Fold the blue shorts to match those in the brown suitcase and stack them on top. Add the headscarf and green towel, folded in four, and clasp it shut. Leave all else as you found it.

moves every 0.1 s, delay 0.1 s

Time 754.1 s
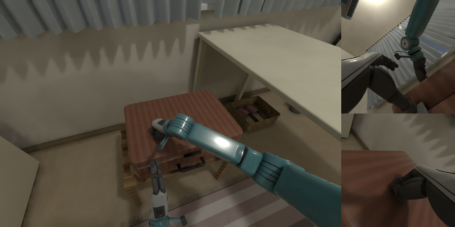C547 R486638343492600506442491581000t534568597i520542563m505540564e569597287 L487632302480504598500600496096t515512623i521396625m505394626e447614221 E486547

Rt499492508
hold
hold
hold
hold
hold
Rt499491508
hold
hold
hold
hold
hold
hold
hold
hold
Rt499490508
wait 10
Lt506497501i500495498m500499500
Lt534476502i501489495m500490498
Lt557445489i503473484m500476494
Lt553418469i505465475m500466486
Lt516410453i505470476m500468483
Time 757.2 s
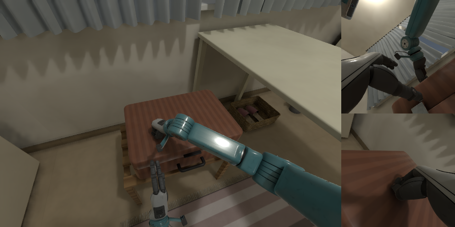C547 R486638343492600506442491581000t534568597i520542563m505540564e569597287 L487632302480504598500600496085t561480621i523381618m504378623e447614221 E486547

Lt488433461m500480487
Li501495495m500490492
Lt488488494i500507505m500498498
Lt498504506i498549519m500529516
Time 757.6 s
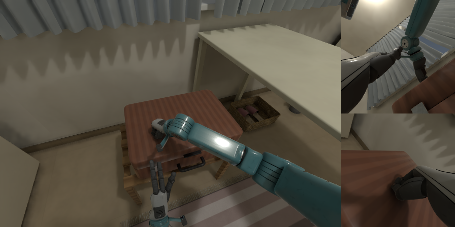C547 R486638343492600506442491581000t534568597i520542563m505540564e569597287 L487632302480504598500600496029t563401577i526361603m504351607e447614221 E486547

Lt495516516i495587497m500584511
Rt498490508 Lt485526521i495586455m501604470
Lt477527518i497550445m501576442
Lt479521512i499512464m501529447
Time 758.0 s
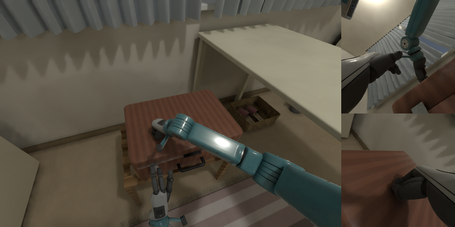C547 R486638343492600506442491581000t534568597i520542563m505540564e569597287 L487632302480504598500600496000t552418595i521456588m505449604e447614221 E486547

Lt488510504
Lt495504500i500499495m500499493
Lt498503500i500499496m500500497
R505518495t499490509 L500500501t499502500
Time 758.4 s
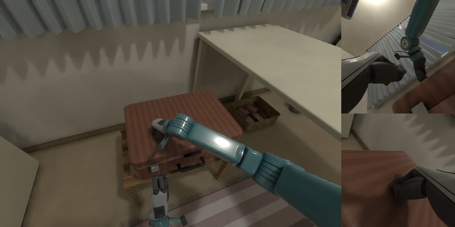C547 R486638343492600506442491581000t534568597i520542563m505540564e569597287 L487632302480504598500600496000t535432602i521459566m505460565e447614221 E486547

R505510496500500495500 L500499499
R506501496 L500498498
R506493497501501497500 L500497497
R504487500502501498500t499492507 L500498497
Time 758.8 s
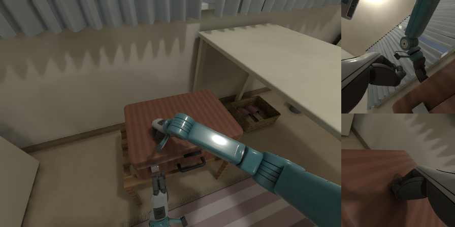C547 R488636342496600506442493581000t534563602i520542564m505540564e570597287 L487631301480504598500600496000t535435602i520458564m505460564e446614219 E486547

R502482501t500498502 L500498497
R501485501501501499500t501505497 L500498497
Rt501507496
R500499500t501506496
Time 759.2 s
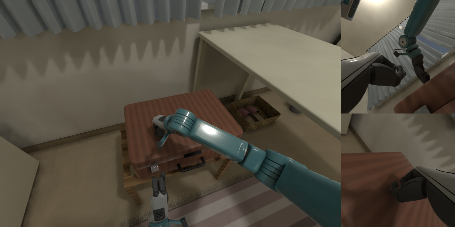C547 R489630342497600508443492582000t533559606i520542564m505540564e570596288 L487630300480504598500600496000t535435602i520458564m505460564e445615218 E486547

hold
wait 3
L500500499
hold
hold
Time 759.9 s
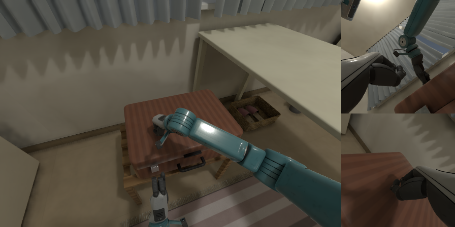C547 R489630342498600508443492582000t534565603i520542564m505540564e570595288 L487630299480504598500600496000t535435602i520458564m505460564e445615218 E486547

R501501500501500500500
R507499500505502503500 L499499499497501500500
R515496499509504506500 L499497497494503499500
R518495498512504508500 L498495495492504499500
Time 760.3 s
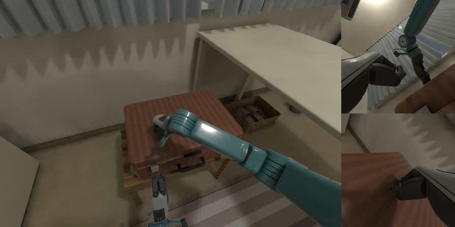C547 R491629342495599513445487582000t534565603i520542564m505540564e574597285 L487630299481507598500600493000t535435602i520458564m505460564e442615216 E486547

R518495498512505508500 L498494495492504499500
R517495498512505508500 L498495496493504499500
R518495498512505507500e521506479 L498495496493503499500
R518496499512505507500 L498495497493503499500
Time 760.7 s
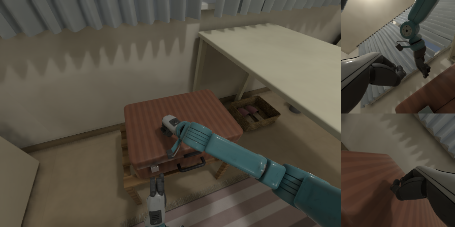C547 R498627342485594531454466582000t534565603i520542564m505540564e584601276 L487628297487518597501598482000t535435602i520458564m505460564e435615211 E486547

R518496499512505507500 L498495497493504498500
R518496498513505507500 L498495497492504498500
R519496497513505507500 L499494498492504499500
R523499493513505506500 L502494502491505500500
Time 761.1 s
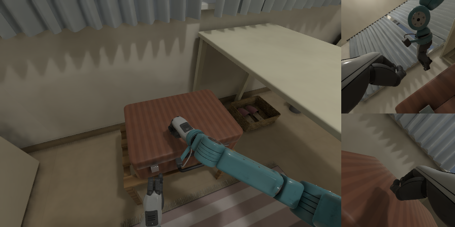C547 R506624342478585549464447577000t534565603i520542564m505540564e590604264 L486626296493530595502595470000t535435602i520458564m505460564e429614207 E486547

R527501490513505505500 L503494507490506500500
R529502488513506505500e510506457 L504493509489507500500
R529502488513506505500 L505493509488507501500
R528502489514506505500 L505492510488507501500
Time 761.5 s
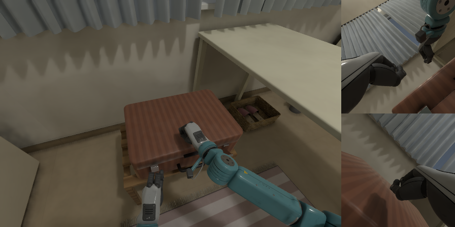C547 R517624338476572565475431568000t534565602i520542564m505540564e595606246 L488623298501545590499590455000t535435602i520458564m505460564e425613205 E486547

R529502489514506504500e493505453 L504492510489507500500
R529504488513506503500e496501462 L504493511489507500500
R529504488512506503500e504495476 L506494513489507501500
R526505488511505503500 L513496519488508502500
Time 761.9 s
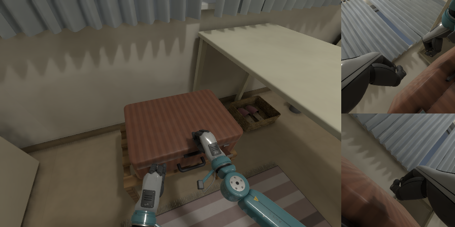C547 R528624335478559578483419556000t534565602i520542564m505540564e594607232 L490621302508558581493582443000t535435602i520458564m505460564e424613206 E486547

R523505488509503502500 L517498524489508502500
R514504493 L512500517493505501500
L504501506497502501500
L501501500
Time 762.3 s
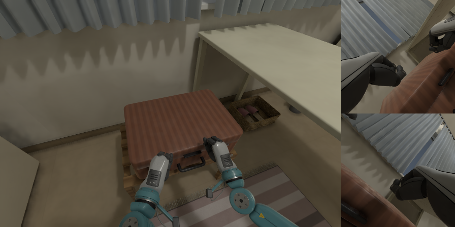C547 R538626330480548585488412547000t534565602i520542564m505540564e600603229 L495621310514569571485572433000t535435602i520458564m505460564e426613216 E486547

hold
L500500500
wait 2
R499499500 L500499500
hold
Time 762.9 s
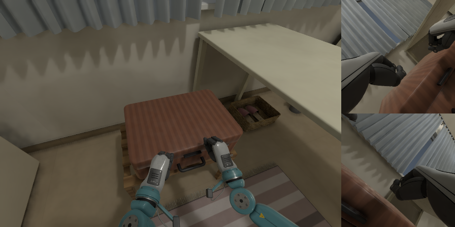C547 R538626330481548585488412547000t534565602i520542564m505540564e599603229 L496620310514569571485572432000t535435602i520458564m505460564e426613216 E486547

hold
hold
R511504494503502502500 L508500513495503501500
R522507488506503502500 L517501526490506502500
R526509486507503502500 L521500531488508503500
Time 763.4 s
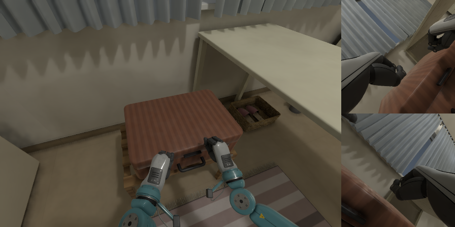C547 R541626329481546587491411545000t534565602i520542564m505540564e602602228 L498620313516573567482569430000t535435602i520458564m505460564e428612224 E486547

R525509487507503502500 L521500530487509503500
R524509487507503501500 L521500531487509503500e505482553
R524509487506503501500 L522501530488509503500e508479551
R524513491504502501500 L525505528489507503500e515479543
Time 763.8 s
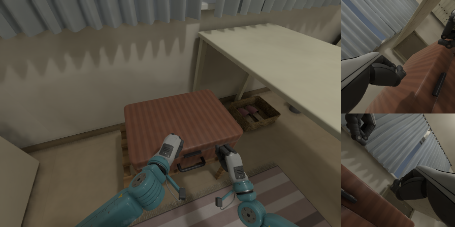C547 R552630323484536592494407536000t534565602i520542564m505540564e606599227 L507621326519584550470554421000t535435602i520458564m505460564e431605245 E486547

R524519495503501500500 L528510525490506504500e523481535
R524522497502501500500 L530513524491506504500e526479533
R523522497 L530514524492506504500e524472536
R523522498501500500500 L530514524492506504500e526464538
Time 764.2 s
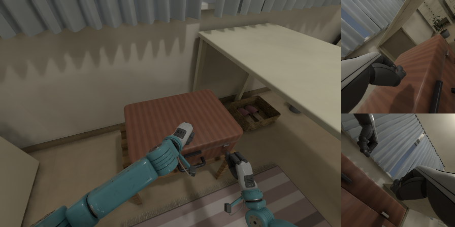C547 R562637321485532594496405532000t534565602i520542564m505540564e607598229 L519626336518592536459540418000t535435602i520458564m505460564e441595260 E486547

R522521498502500500500 L527513522492505503500e528463533
R514513498 L516508514495503502500e520476519
L505502505
hold
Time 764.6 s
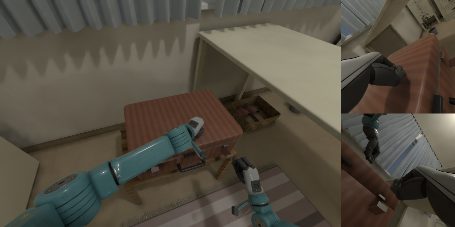C547 R569644320485530594496405530000t534565602i520542564m505540564e606599231 L528630343516595527453531418000t535435602i520458564m505460564e449585269 E486547

L500500500
hold
Rt500495506i499494511m500499504
Rt499479518i500499539m500501524
Rt491451524i502528559m499526552
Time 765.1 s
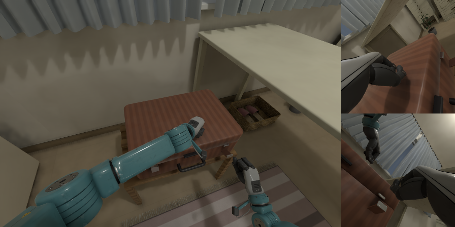C547 R569644320485530594496405530000t534564603i519540565m505540565e606599231 L528631344516595527453531418000t535435602i520458564m505460564e449585269 E486547

Rt488437516i505562550m499559555
Rt485450506i503560525
Rt488468497i499538502m500538511
Rt491483496i498514498m500517500
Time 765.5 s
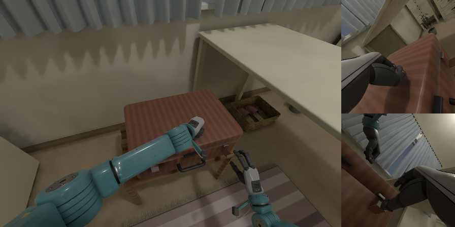C547 R569644320485530594496405530067t524505627i523588628m504585625e606599231 L528631344516595527453531418000t535435602i520458564m505460564e449585269 E486547

Ri498508497m500512499
Ri499507498
hold
hold
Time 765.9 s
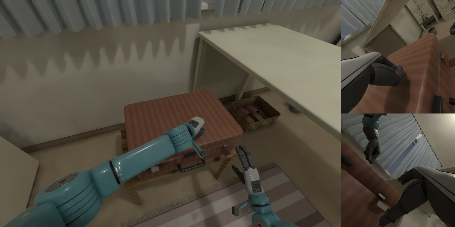C547 R569644320485530594496405530096t515489623i521604624m504605625e606599231 L528631344516595527453531418000t535435602i520458564m505460564e449585269 E486547

hold
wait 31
R500501504501500500500 L501503500
R499502507502501501500 L501506501e502497503
R499503508503501501500 L501508502e502495504
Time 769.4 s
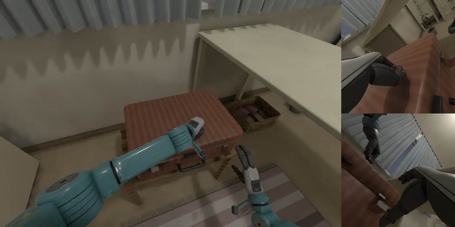C547 R569644321486529595496404529096t515488623i521606624m504606625e604600232 L529632344516595527453531418000t535435602i520458564m505460564e450585270 E486547

R499503508503501500500 L501507502e503495503
R499502508503501500500 L502507501e504497502
R499502508 L501507502e503497502
R499501505501500500500
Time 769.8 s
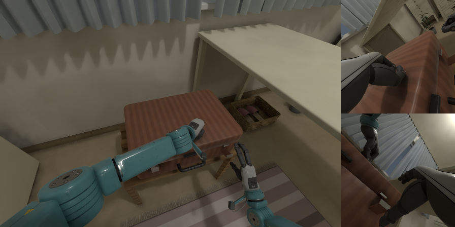C547 R569645325487525596497403525096t515488623i521606624m504606625e601603235 L529635345516595527453531418000t535435602i520458564m505460564e451583271 E486547

R500501501501500500500
R500500500
hold
hold
hold
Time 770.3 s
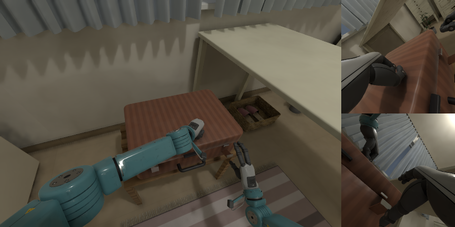C547 R569645325487524596497403524096t515488623i521606624m504606625e600603236 L529635345516595527453531418000t535435602i520458564m505460564e451583271 E486547

L500501500
L500503500
L501503500
L501503500500501500500
L500503500
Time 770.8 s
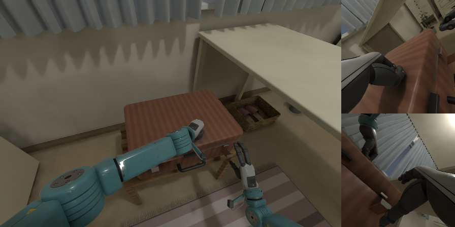C547 R569645325487524596497403524096t515488623i521606624m504606625e600603236 L529636345516595527452531418000t535434602i520458564m505460564e452583271 E486547

L499504500
L499505500
L500500500
Lt499501501
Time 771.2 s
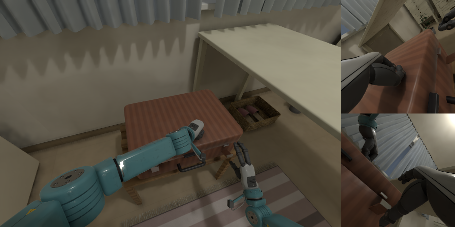C547 R569645325487524596497403524096t515488623i521606624m504606625e601603236 L529636345516595527452531418000t535433601i520458564m505460564e452583271 E486547

hold
Lt500501500
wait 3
L500501500
L500504501
L500506501
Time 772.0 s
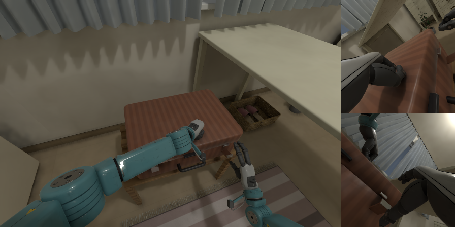C547 R569645325487524596497403524096t515488623i521606624m504606625e601603236 L529636345516595527452531418000t535434601i520458564m505460564e452583271 E486547

L500509501
L500511501t499501502
L500513501
L500515501
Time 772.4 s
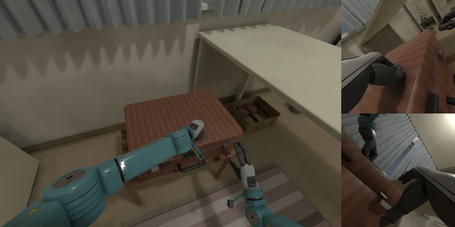C547 R569645325487524596497403524096t515488623i521606624m504606625e601604236 L530637345517595527452532418000t535432599i520458564m505460564e453583271 E486547

L499515501t499504504
L498516501
L498517500t499505505
hold
L498518500t499506506
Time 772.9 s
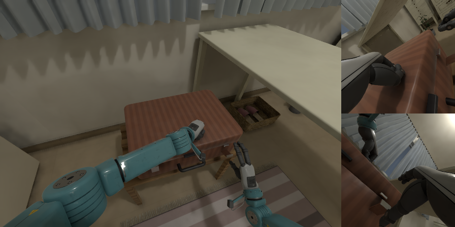C547 R569645326487524596497403524096t515488623i521606624m504606625e601604236 L530637345519595527452532418000t534431598i520458563m505460564e453583271 E486547

Lt499507507
Lt499508507
hold
Lt499509508
hold
Lt499510508
Lt499511509
Lt500512509
hold
Lt500512509
Lt500513509
Lt500513510
R500501502
R500501504 L498519500t500515511
R499501505 Lt500515512
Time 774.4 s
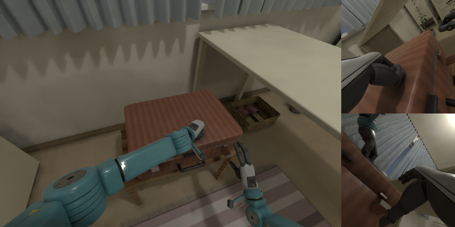C547 R569645326487524596497403524096t515488623i521606624m504606625e601604237 L531637346519595526452532418000t534432599i520458563m505460564e453583271 E486547

R499501506 Lt500515512
R499501506
R499501506 Lt500514510
R499501506 Lt500515510
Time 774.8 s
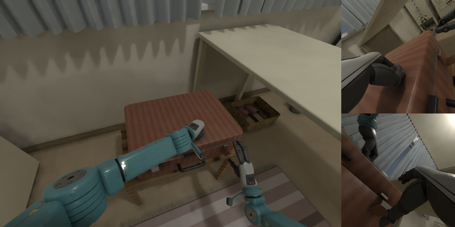C547 R568645328487524596497403524096t515488623i521606624m504606625e600604238 L531637346519595526452532418000t534433600i520458563m505460564e453583271 E486547

R499501506
R499501506
R498501506
R498500506 L497520499
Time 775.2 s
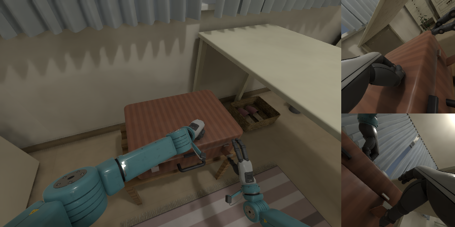C547 R568645330487524596497403524096t515488623i521606624m504606625e599604239 L531637346519595526452532418000t534433600i520458563m505460564e453583271 E486547

R499500505
R500499504
R500498503
R500497502501500500500
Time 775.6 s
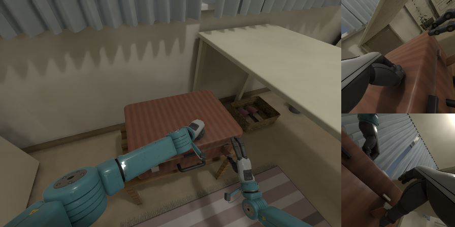C547 R567644332487524596497403524096t515488623i521606624m504606625e600604240 L531637346519595526452532418000t534433600i520458563m505460564e453583271 E486547

R500496501
R500496501501500501500 Lt501515510
R501497501501500501500
R501497500502500500500
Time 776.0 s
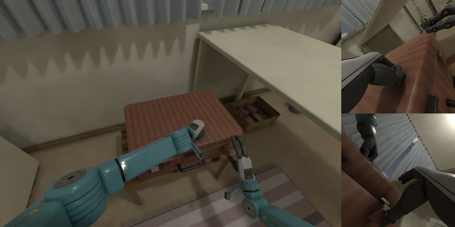C547 R567641332487522597497402522096t515488623i521606624m504606625e600604239 L531637346519595526452532418000t534433600i520458563m505460564e453583271 E486547

R500497500502500500500 Lt501515510
R500497500502500500500
R500497501502500500500 Lt501515509
R500497501502500501500 Lt501514509
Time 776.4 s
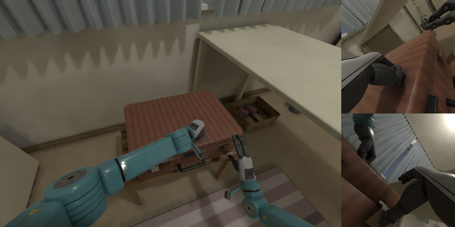C547 R567640331487519597497402519096t515488623i521606624m504606625e601604239 L531637346519595526452532418000t534433599i520458563m505460564e453583271 E486547

R500497501502500501500
R500497501502500500500
R500497502502500500500
R500497503502500501500
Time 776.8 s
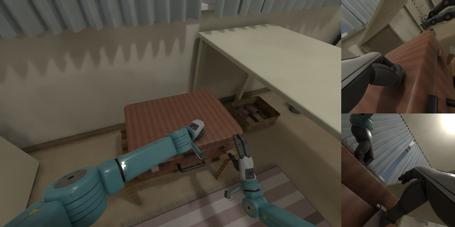C547 R567637331487516598498401516096t515488623i521606624m504606625e601604239 L531637346519595526452532418000t534433598i520458563m505460564e453583271 E486547

R500497503502500501500 Lt501513510
R500497502502500500500
R499497503503500500500
R499497503503500501500
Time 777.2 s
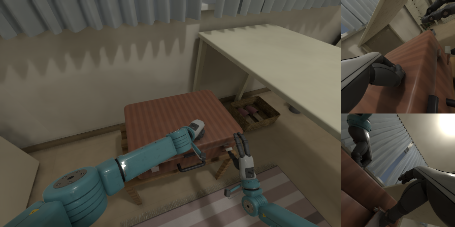C547 R567635332486512598498401512096t515488623i521606624m504606625e600604240 L531637346519595526452532418000t534433598i520458563m505460564e453583271 E486547

R499498503502500501500
R499498503502500500500 Lt501513509
R499498504502500500500
R500499504 Lt501512509
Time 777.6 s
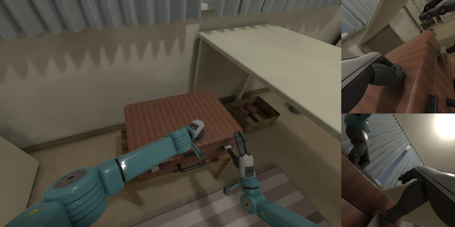C547 R566633333486508599499400508096t515488623i521606624m504606625e599604242 L531637346519595526452532418000t534433598i520458563m505460564e453583271 E486547

R500500503
hold
hold
hold
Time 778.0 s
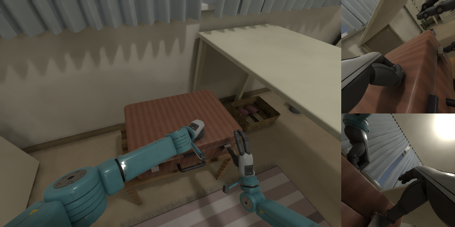C547 R566632333486508599499400508096t515488623i521606624m504606625e600604242 L531637346519595526452532418000t534433598i520458563m505460564e453583271 E486547

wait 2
R501504502 Lt500511509
hold
L498520499
hold
Rt501500500
hold
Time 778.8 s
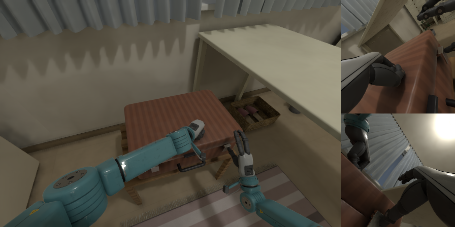C547 R566633334486508599499400508096t515488623i521606624m504606625e599604242 L531637346519595526452532418000t534433598i520458563m505460564e453583271 E486547

R500501502 Lt501511509
hold
R500500503
hold
R499501503
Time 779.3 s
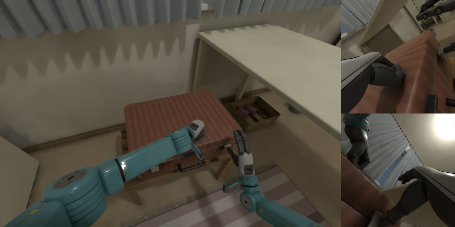C547 R566632334486508599499400508096t515486622i521606624m504606625e599604242 L531637346519595526452532418000t534432598i520458563m505460564e453583271 E486547

R499501503
Rt501502501 Lt501510508
R500501504t501503501
hold
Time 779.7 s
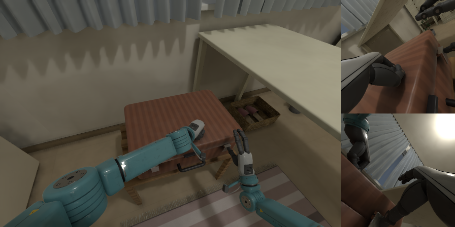C547 R566632334486508599499400508096t514486622i521606624m504606625e600604242 L531637346519595526452532418000t534432598i520458563m505460564e453583271 E486547

R500501505t502504501
hold
R499502505t502505502
R499502506t502503501
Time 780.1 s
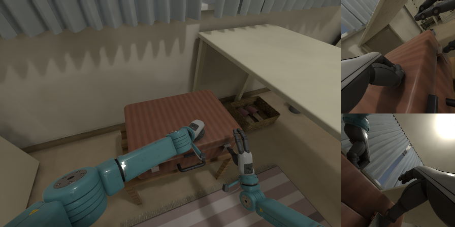C547 R566632335486509599499400509096t515486622i521606624m504606625e600604242 L531637346519595526452532418000t534432598i520458563m505460564e453583271 E486547

Rt502503502
R500501507502500501500t503505502
Rt503506502
R499501507t503507502
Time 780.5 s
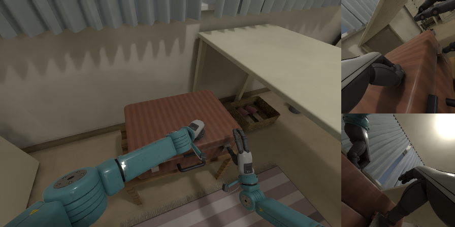C547 R566632335486509599499400509096t514486622i521606624m504606625e600604243 L531637346519595526452532418000t534432598i520458563m505460564e453583271 E486547

R499501507t503507502
R499501507t504507502
R499501508t504508503
Rt505508503
R499501509t505509503
